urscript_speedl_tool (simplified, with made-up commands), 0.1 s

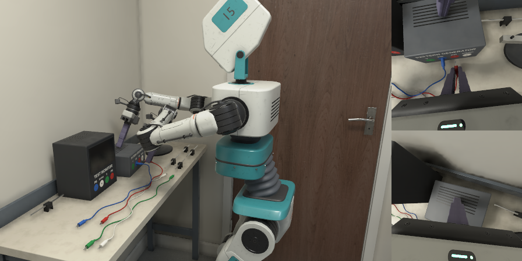R -367 444 1427, -34 89 -30, 3 33 94, 0. L -222 511 1408, -40 91 8, 19 0 98, 10. Base. Camera 561, 0 25 97, 100 -1 0

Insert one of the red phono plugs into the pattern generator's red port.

right: speedl(in_tool([0.000, 0.000, 0.000, 0.00, 0.00, 0.00]), a=5)
right: rq_move(255)
left: speedl(in_tool([0.019, 0.001, 0.007, 0.02, -0.29, 0.01]), a=5)
left: rq_move(255)
set_base([0.000, 0.000, 0.00])
